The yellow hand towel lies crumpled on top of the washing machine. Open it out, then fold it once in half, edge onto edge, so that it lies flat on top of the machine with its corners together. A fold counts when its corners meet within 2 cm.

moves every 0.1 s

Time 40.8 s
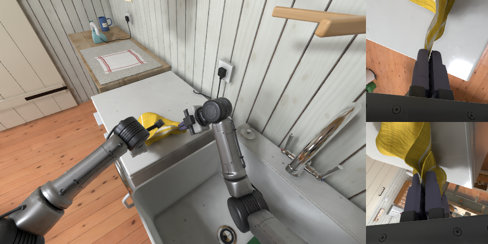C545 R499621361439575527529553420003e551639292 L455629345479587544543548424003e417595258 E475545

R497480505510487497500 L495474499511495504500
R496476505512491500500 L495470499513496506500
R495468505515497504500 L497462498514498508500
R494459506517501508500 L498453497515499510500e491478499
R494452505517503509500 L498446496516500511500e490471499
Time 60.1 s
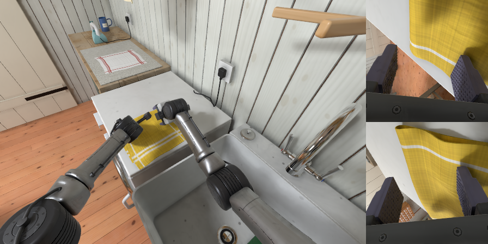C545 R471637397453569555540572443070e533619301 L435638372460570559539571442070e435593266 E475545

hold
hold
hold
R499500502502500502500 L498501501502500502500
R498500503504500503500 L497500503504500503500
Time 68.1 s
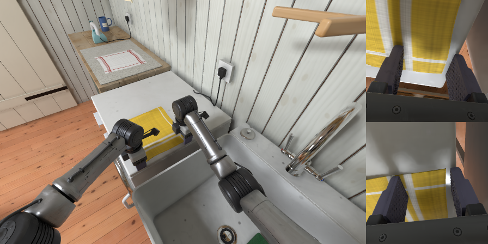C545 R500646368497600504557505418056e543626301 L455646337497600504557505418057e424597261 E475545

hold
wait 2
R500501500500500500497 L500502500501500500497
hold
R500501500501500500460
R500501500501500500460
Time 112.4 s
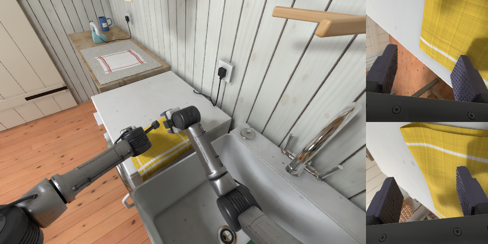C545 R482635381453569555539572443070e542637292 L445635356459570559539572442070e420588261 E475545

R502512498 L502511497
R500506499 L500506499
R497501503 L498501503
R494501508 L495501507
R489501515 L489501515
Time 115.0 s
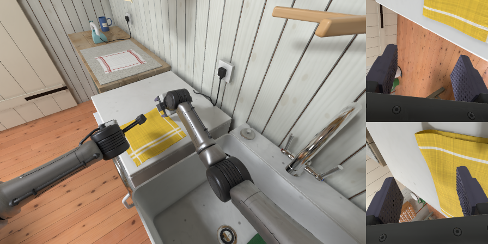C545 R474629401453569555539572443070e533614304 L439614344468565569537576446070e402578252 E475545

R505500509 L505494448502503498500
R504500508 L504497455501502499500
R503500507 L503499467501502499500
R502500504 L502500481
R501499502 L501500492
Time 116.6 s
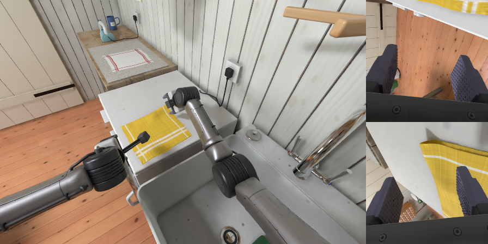C545 R484629406455569557537572442070e538613306 L447612329474564573535576446070e394578245 E475545

R525500503500504500500 L516500508500504500500 B500500515
R527501503500504500500e518509502 L518500509500504500500e511497510 B500500518
R529500504500504500500 L519500508500504500500 B500500520
R531500504500504500500 L520500509500504500500 B500500521
R533500503500504500500 L521500510500504500500 B500500521
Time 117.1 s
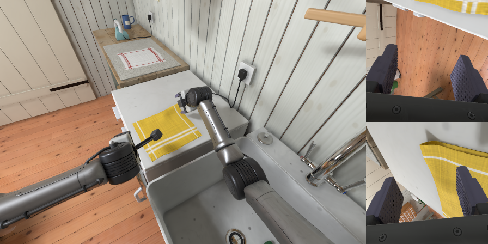C545 R499629408460569560533572439070e547618306 L456613334479564574531576443070e400578250 E475545

R535500502500504500500 L523500510500505500500 B500500523
R537500502500505500500 L524500509501505500500 B500500524
R536500501500505500500 L525500509501505500500 B500500525
R537500500500505500500 L525500509500505500500 B500500524
R538500500500505500500 L526500508500505500500 B500500525
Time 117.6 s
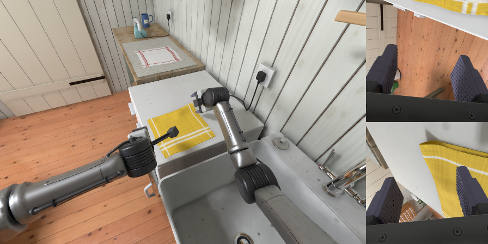C545 R518629408465569563527572436070e557623305 L469613338486563576525577441070e408579256 E475545

R538500500500505500500 L526500508500505500500e517496511 B500500525
R538500499500505500500 L526500508500505500500 B500500525
R537500498500505500500 L525499507500505500500 B500500525
R537500497500505500500 L525500506500505500500 B500500525
R535501497500505500500 L525500506500505500500 B500500524
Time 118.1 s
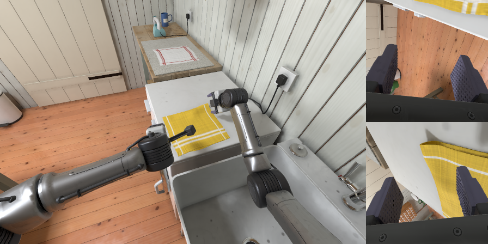C545 R538629407471569566522572434070e567628303 L482612342493563577520577439070e417578262 E475545

R534500496500505500500 L524500505500505500500 B500500522
R532500496500504500500 L523500504500504500500 B500500521
R531500496500504500500 L522500504500504500500 B500500520
R528500496500504500500 L520500504500504500500 B500500519
R526500496500504500500 L518500503500504500500 B500500518
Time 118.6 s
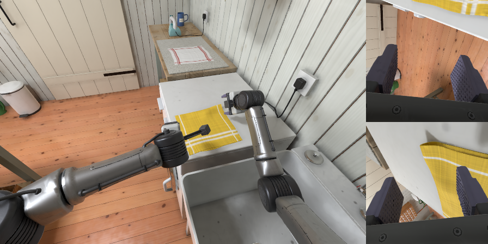C545 R554629405476569568516572433070e575631300 L493612344499563577515577438070e425579265 E475545

R523500496500503500500 L516500502500503500500 B500500516
R521500496500503500500 L515500502500503500500 B500500514
R518500496e513501496 L513500502 B500500512
R514500497500502500500 L511500501500502500500 B500500510
R512500498 L508500501 B500500508
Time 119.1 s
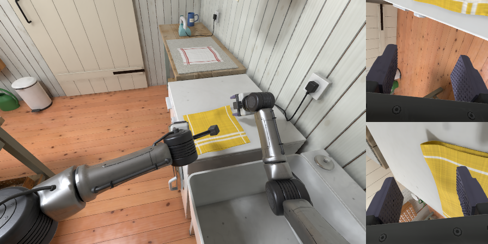C545 R563629403479569569513572432070e581632298 L500613345502563577512577437070e430579266 E475545

R508501498 L506500501500501500500 B500500506
R505500498500501500500 L504500500 B500500504
hold
R501500500
hold
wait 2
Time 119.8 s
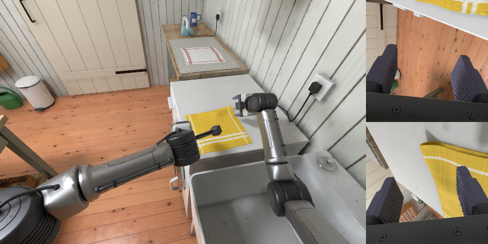C545 R565629403480569570513572432070e582633298 L501613345502563577512577437070e431579267 E475545

R498503505 L500500500
R496507512
R493512522
R492515529
R492513529
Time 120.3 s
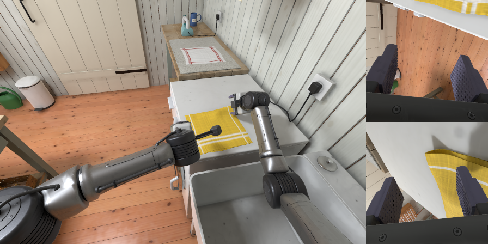C545 R562635413479569569513572432070e578628302 L501613345502563577512577437070e431579267 E475545

R494510526
R496507523
R497505520
R497503518
R496502516
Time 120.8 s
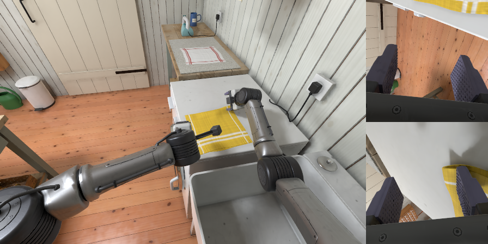C545 R560638423479569569513572432070e572617310 L501613345502563577512577437070e431579267 E475545

R497501513
R498501509
R500501505
hold
R500501500
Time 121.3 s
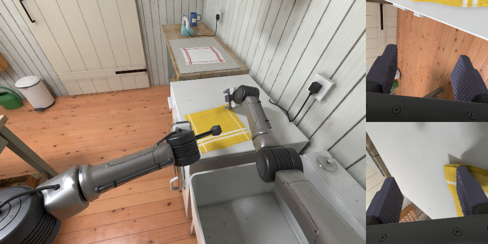C545 R559638427479569569513572432070e570610313 L502613345502563577512577437070e431579267 E475545

hold
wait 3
R500495500
R500489499
R501481495
R503477489
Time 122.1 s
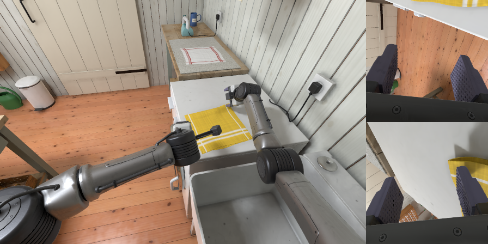C545 R560632425480569569513572432070e571611313 L501613345502563577512577437070e431579266 E475545

R505474478
R506476467
R507482461499499500500
R507490462
R506495471500500500500
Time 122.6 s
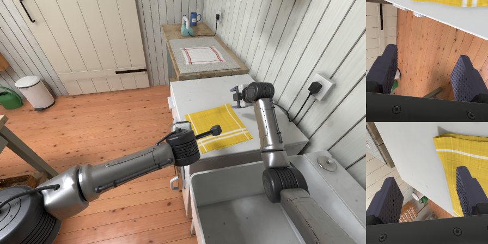C545 R563623410479569569513572432070e577625304 L501613345502563577512577437070e431579267 E475545

R504498481e511514489
hold
R500500498
hold
hold
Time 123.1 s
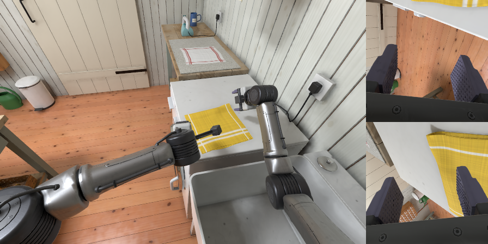C545 R564623405480569569513572432070e580629301 L501613345502563577512577437070e431579267 E475545

R501495495
R501489489
R502478479502499501500
R503470471
R504465465502499501500
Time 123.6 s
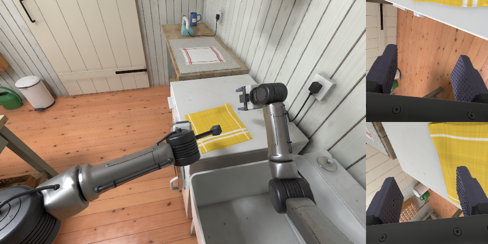C545 R564614397478568570513573433070e583631299 L501613345502563577512577437070e431579267 E475545

R503463464502499501500
R502464465503499502500
R502466467502499502500
R502474475501499501500
R501483484501499500500
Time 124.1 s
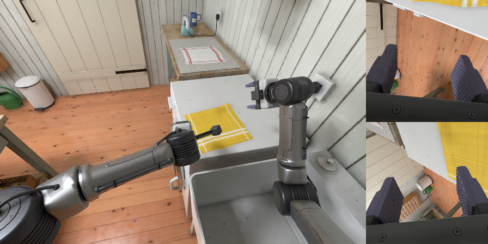C545 R566597380476564573512576437070e586632297 L501613345502563577512577437070e431579267 E475545

R500492493
hold
R500500500
hold
hold
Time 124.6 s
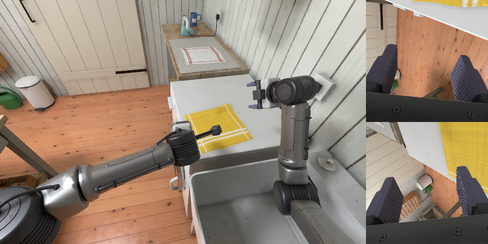C545 R566595378475564573513577437070e586632297 L501613345502563577512577437070e431579267 E475545

hold
hold
hold
hold
hold
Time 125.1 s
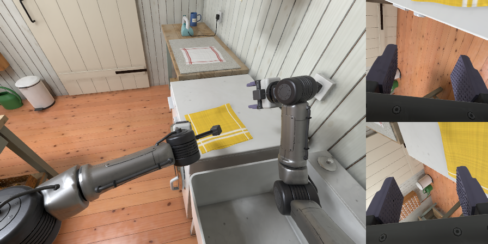C545 R566595378475564573513577437070e586632297 L501613345502563577512577437070e431579267 E475545

done
